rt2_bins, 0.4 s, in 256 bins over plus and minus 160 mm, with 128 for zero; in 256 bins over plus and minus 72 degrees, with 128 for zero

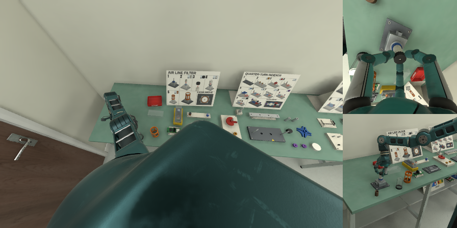R 575 -165 961, 9 -21 -97, 41 -88 23, 28, tips 0 -23 153, 19 11 153, -19 11 153. Base. Camera 69 -54 1718, 29 -40 -87, -81 -59 0

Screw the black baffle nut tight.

0 129 128 129 128 128 62 238 128 138 123 116 121 120 140 121 119 128 128 128
